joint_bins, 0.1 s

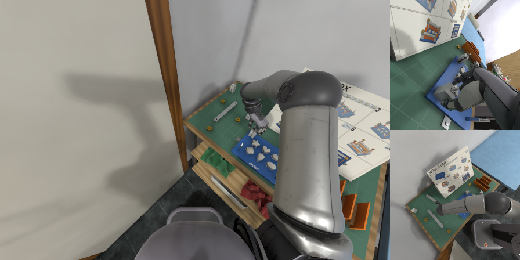R joints 123 11 3 75 -35 -80 148, 488 -291 840, -2 1 -100, -74 -67 1, 25, tips 12 14 105, 12 65 105, 5 37 65, -8 34 56. Torso joints 687. Base. Head 0 54. Camera 124 -2 1349, 58 0 -81, 0 -100 0

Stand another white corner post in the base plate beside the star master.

135 128 127 130 129 125 126 78 128 128 128 128 128 128 127 128 129 128 128 128 128 128 128 128 128 128
